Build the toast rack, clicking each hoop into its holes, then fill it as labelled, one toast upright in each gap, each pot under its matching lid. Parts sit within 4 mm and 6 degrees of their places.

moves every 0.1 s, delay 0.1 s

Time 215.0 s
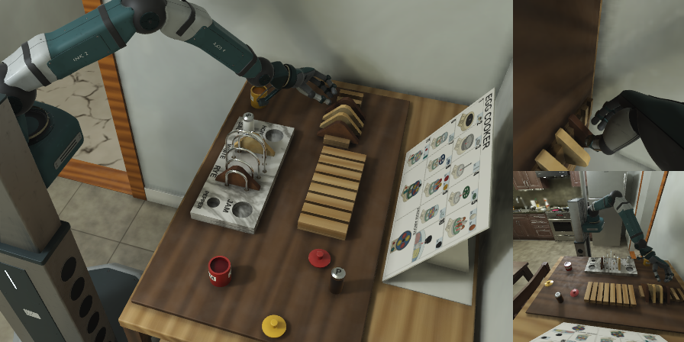C547 R546749549580553472533500594021t515529625i522564625m504564625e435659511

hold
hold
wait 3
R502502500
R504504500
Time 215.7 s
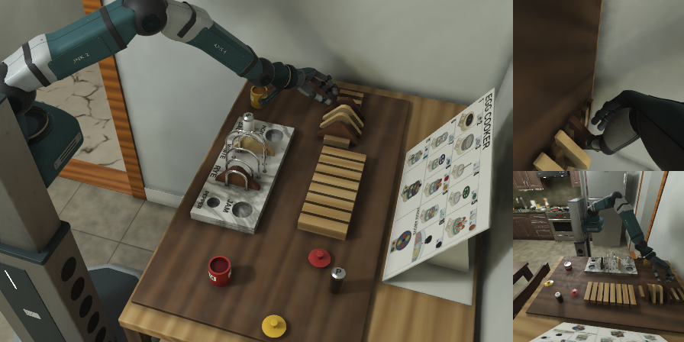C547 R546749549580553472533500594021t515529625i522564625m504564625e436659511

R508507499499500499500
R510509499
R510509498
R508507498500501500500t500507500i500495500m500495500
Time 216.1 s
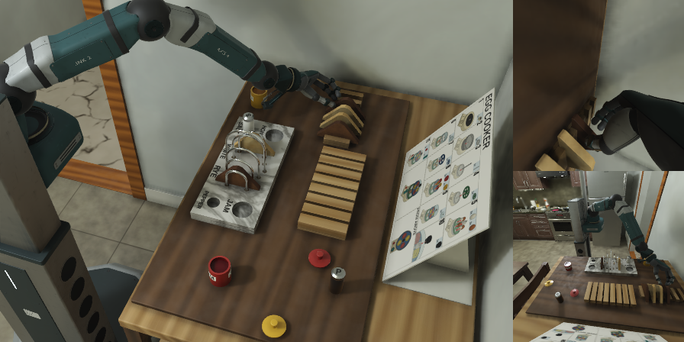C547 R549752549580553471533501594021t515529625i522564625m504564625e437663511

R505505498
R503503499i500495500m500495500
R502502499499500500500t500506500i500495500m500495500
Rt500502499i500499500m501500500
